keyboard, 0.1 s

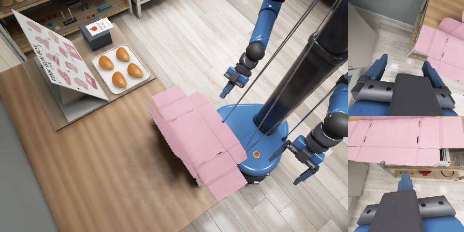R 240 929 577, -51 68 -53, -72 0 69, 0. L 397 819 216, -42 83 -37, -66 0 75, 94. Base. Camera 1866, 2 89 45, 100 -2 0

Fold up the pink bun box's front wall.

B 0 1 -0.1
